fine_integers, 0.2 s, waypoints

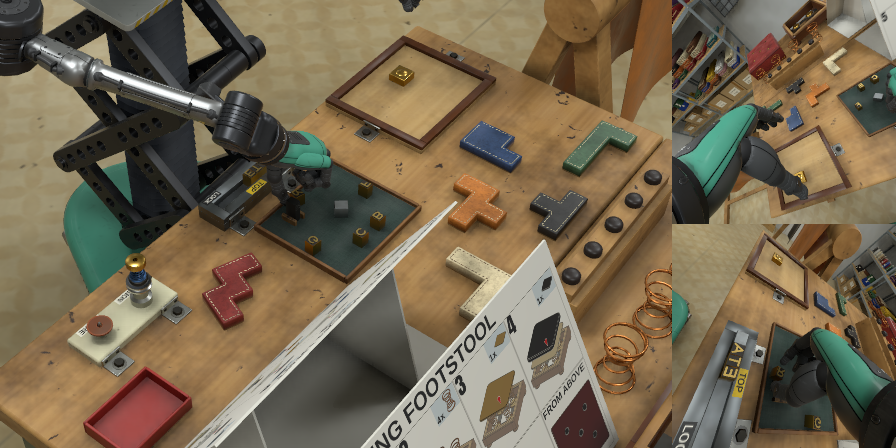R 521 -287 33, 0 0 -100, 31 95 0, 16, tips 15 25 124, 15 69 125, 6 43 74, -10 40 66, -22 39 60. L 495 -47 240, 0 0 -100, -100 0 0, 96, tips 15 12 123, 21 -106 124, 4 -106 125, -13 -107 122, -28 -104 102. Camera 1206 -1244 1175, -38 59 -72, 83 56 2
52103,-28686,3268,4910,30988,-25,1553,1454,2543,12413,1545,6860,12509,622,4331,7392,-962,4005,6611,-2157,3933,5952,49492,-4735,23964,22218,-22207,-13,9600,1509,1199,12309,2108,-10569,12422,400,-10623,12529,-1252,-10686,12156,-2813,-10440,10220

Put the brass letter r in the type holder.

52095,-28688,3289,4906,30986,-25,804,1554,2943,12413,1545,5860,12509,613,4344,7378,-964,4008,6625,-2080,3958,5881,49490,-4735,23965,22216,-22214,-7,9600,1510,1199,12309,2108,-10569,12422,400,-10623,12529,-1252,-10686,12156,-2813,-10440,10220
